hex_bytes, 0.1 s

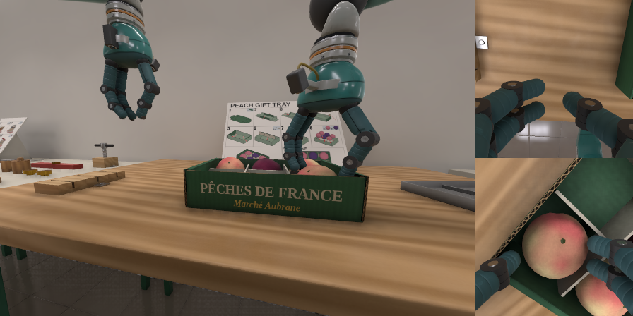R 133 43 253, -3 100 3, -57 -4 82, 60, tips 0 -39 145, 12 38 147, -12 38 147. L -208 -56 327, 0 100 1, 98 0 -21, 15, tips 0 17 146, 12 -16 147, -12 -15 147. Base. Camera 115, 0 12 99, 100 0 0

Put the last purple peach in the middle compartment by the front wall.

7D97CE72B80080080069F8007B380080084D80080084D800800800800800800800E06800800800800800800800800800800800800
